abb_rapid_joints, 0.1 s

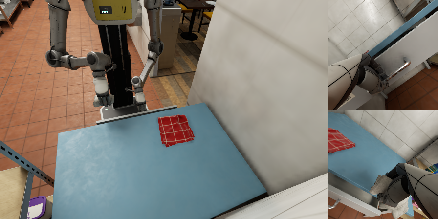R joints 12 24 -43 118 -5 -88 56, 525 -148 972, 0 0 -100, 100 -9 0, 11, tips 16 37 134, 25 63 135, 6 64 135, -12 62 132. L joints -1 12 -52 66 -78 -38 109, 474 54 744, 42 -2 -91, -90 6 -42, 3, tips 17 -44 134, 24 -64 135, 6 -63 135, -12 -64 131. Torso joints 930. Base. Camera 1196 -134 1642, -59 31 -75, 36 93 10
T_ROB_R: MoveAbsJ [11.8,23.8,-43.2,118.3,-4.9,-87.6,55.9], vmax, fine, tool0;
T_ROB_R: g_MoveTo 10.8;
T_ROB_R: Set_thumb [16.3,36.7,133.5];
T_ROB_R: Set_index [24.6,63.3,134.9];
T_ROB_R: Set_middle [6.2,64.2,134.9];
T_ROB_R: Set_ring [-11.5,61.8,132.1];
T_ROB_L: MoveAbsJ [-0.9,12.0,-51.8,66.4,-78.1,-38.1,109.1], vmax, fine, tool0;
T_ROB_L: g_MoveTo 3.4;
T_ROB_L: Set_thumb [17.5,-43.7,133.6];
T_ROB_L: Set_index [23.5,-63.6,135.0];
T_ROB_L: Set_middle [6.3,-63.1,135.2];
T_ROB_L: Set_ring [-11.6,-64.1,131.0];
Set_torso [929.6];
Set_base [0.0,0.0,0.0];

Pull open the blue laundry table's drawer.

T_ROB_R: MoveAbsJ [11.8,23.8,-43.2,118.3,-5.0,-87.6,55.9], vmax, fine, tool0;
T_ROB_R: g_MoveTo 0.0;
T_ROB_R: Set_thumb [17.0,51.7,128.9];
T_ROB_R: Set_index [23.1,55.3,132.2];
T_ROB_R: Set_middle [6.0,59.9,133.1];
T_ROB_R: Set_ring [-11.4,60.2,131.7];
T_ROB_L: MoveAbsJ [-5.8,13.7,-53.7,70.7,-81.0,-40.5,110.1], vmax, fine, tool0;
T_ROB_L: g_MoveTo 0.0;
T_ROB_L: Set_thumb [20.5,-74.7,117.6];
T_ROB_L: Set_index [21.7,-44.9,127.1];
T_ROB_L: Set_middle [5.8,-52.3,130.3];
T_ROB_L: Set_ring [-11.5,-59.6,129.6];
